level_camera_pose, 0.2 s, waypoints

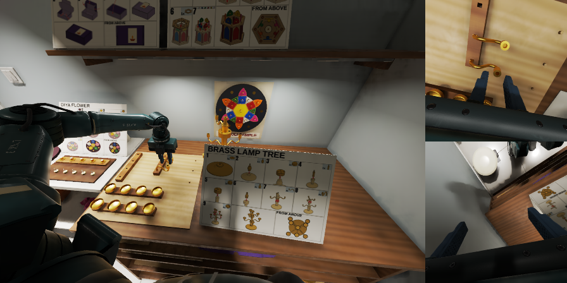R 498 139 32, 0 100 -1, -91 0 42, 110. L -218 457 493, -5 100 1, 100 5 -8, 28. Base. Head 25 35. Camera 555, 0 57 82, 100 0 0
R625535258500600499409500542110 L446614373495600501600505492028 B500500500 E500500

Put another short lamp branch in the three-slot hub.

L446616373495600501600505492028 E499500
